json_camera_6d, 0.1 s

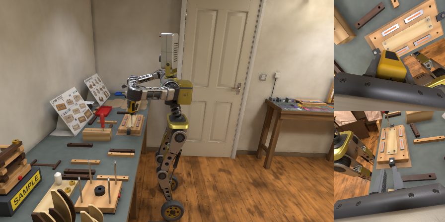R -309 -130 1954, 12 81 -58, -98 1 -18, 17. L -272 -40 1563, -16 88 44, 65 -24 72, 42. Base. Camera 742, 5 -93 -35
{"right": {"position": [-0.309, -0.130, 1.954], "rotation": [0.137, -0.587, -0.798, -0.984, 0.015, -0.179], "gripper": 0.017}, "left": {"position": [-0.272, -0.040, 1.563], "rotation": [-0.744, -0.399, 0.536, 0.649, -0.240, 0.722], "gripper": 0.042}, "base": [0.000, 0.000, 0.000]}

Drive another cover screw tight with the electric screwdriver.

{"right": {"position": [-0.309, -0.130, 1.954], "rotation": [0.137, -0.587, -0.798, -0.984, 0.015, -0.179], "gripper": 0.017}, "left": {"position": [-0.271, -0.063, 1.557], "rotation": [-0.749, -0.397, 0.530, 0.643, -0.242, 0.727], "gripper": 0.031}, "base": [0.000, 0.000, 0.000]}
